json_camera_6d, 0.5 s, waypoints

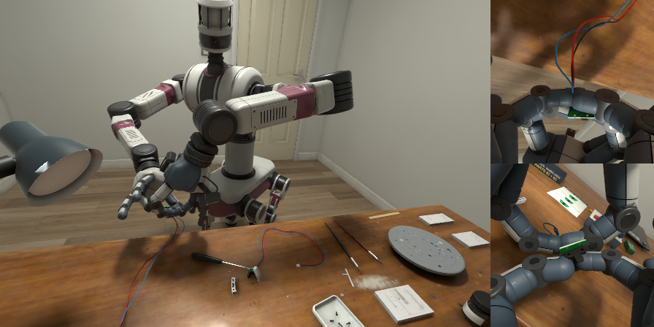R -178 111 498, 47 53 -71, -61 -39 -69, 0, tips 0 -8 121, 23 78 145, 0 10 129, -23 78 145. L -167 116 503, -47 84 28, -65 -11 -75, 0, tips 0 7 129, 23 -77 145, 0 -4 130, -23 -78 145. Camera 403, 6 -91 -42
{"right": {"position": [-0.178, 0.111, 0.498], "rotation": [0.643, -0.754, -0.136, -0.605, -0.391, -0.693], "gripper": 0.000, "thumb": [0.000, -0.008, 0.121], "index": [0.023, 0.078, 0.145], "middle": [0.000, 0.010, 0.129], "ring": [-0.023, 0.078, 0.145]}, "left": {"position": [-0.167, 0.116, 0.503], "rotation": [0.598, 0.533, -0.598, -0.651, -0.112, -0.750], "gripper": 0.000, "thumb": [0.000, 0.007, 0.129], "index": [0.023, -0.077, 0.145], "middle": [0.000, -0.004, 0.130], "ring": [-0.023, -0.078, 0.145]}}

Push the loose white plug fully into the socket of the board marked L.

{"right": {"position": [-0.167, 0.112, 0.492], "rotation": [0.643, -0.754, -0.135, -0.602, -0.388, -0.698], "gripper": 0.000, "thumb": [0.000, 0.002, 0.121], "index": [0.023, 0.078, 0.145], "middle": [0.000, -0.015, 0.113], "ring": [-0.023, 0.078, 0.145]}, "left": {"position": [-0.176, 0.113, 0.511], "rotation": [0.584, 0.529, -0.616, -0.667, -0.119, -0.735], "gripper": 0.000, "thumb": [0.000, -0.010, 0.115], "index": [0.023, -0.077, 0.145], "middle": [0.000, 0.023, 0.107], "ring": [-0.023, -0.077, 0.145]}}
